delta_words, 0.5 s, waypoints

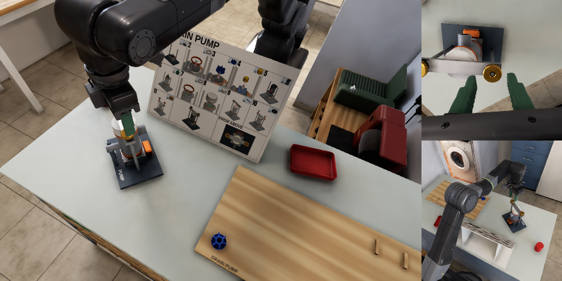R -152 414 344, 0 100 0, 57 0 -82, 42. Base. Camera 646, 7 80 59, 100 -9 0

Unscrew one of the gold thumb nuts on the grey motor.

R left 1 down 31 near 2 tipaway 0
